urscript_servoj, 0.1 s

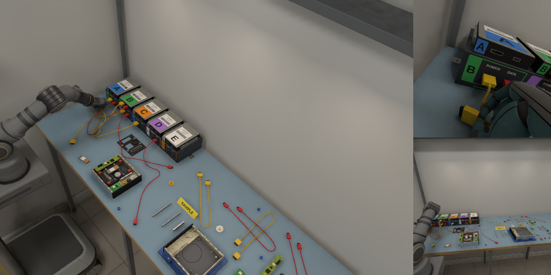R joints 16 57 48 98 68 -39 -49, 582 191 8, 14 34 -93, 92 -40 0, 0, tips 15 31 91, 16 47 92, 5 36 56. Torso joints 564. Base. Camera -26 -1078 1203, 54 45 -72, 71 -70 10
servoj([0.2720, 0.9912, 0.8364, 1.7161, 1.1804, -0.6769, -0.8529])
rq_move(255)
set_thumb([0.015, 0.031, 0.091])
set_index([0.016, 0.047, 0.092])
set_middle([0.005, 0.036, 0.056])
set_torso([0.564])
set_base([0.000, 0.000, 0.0000])

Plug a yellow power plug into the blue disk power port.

rq_move(250)
set_thumb([0.015, 0.028, 0.091])
set_index([0.015, 0.051, 0.092])
set_middle([0.005, 0.036, 0.061])
set_base([0.000, 0.000, 0.0001])
